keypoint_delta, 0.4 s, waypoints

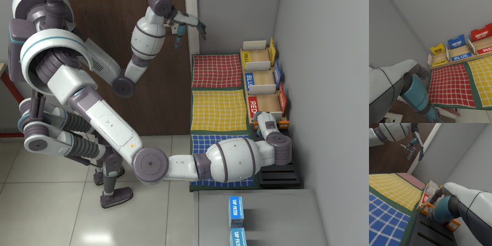R 241 1066 797, 2 90 44, 3 -44 90, 0, tips 27 69 143, 30 111 155, 7 50 80. L -46 923 1239, 0 100 0, -91 0 -41, 119, tips 21 14 152, 30 -130 154, 6 -130 154. Base. Camera 1125, -6 78 62, 100 8 0

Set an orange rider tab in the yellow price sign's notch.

R500501501500500501500500501t499494503i500500500m500500500 L500500500 B500500500
